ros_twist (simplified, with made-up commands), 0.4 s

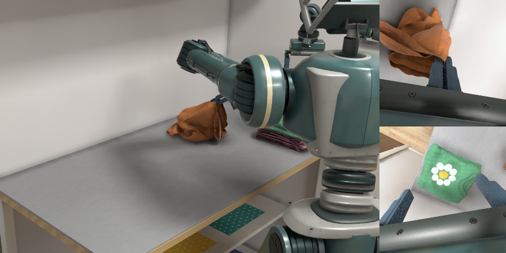R 505 -88 1059, 2 -2 -100, 20 98 -2, 110. L 597 196 937, 60 56 -57, 42 39 82, 3. Base. Camera -1138 597 1545, 91 -16 -37, -16 -99 4

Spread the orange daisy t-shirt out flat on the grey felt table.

right_twist: {linear: {x: 0.000, y: 0.000, z: 0.000}, angular: {x: 0.00, y: 0.00, z: 0.00}}
right_gripper: {position: 0.110}
left_twist: {linear: {x: 0.000, y: 0.000, z: 0.000}, angular: {x: 0.00, y: 0.00, z: 0.00}}
left_gripper: {position: 0.000}
cmd_vel: {linear: {x: 0.000, y: 0.000}, angular: {z: 0.000}}
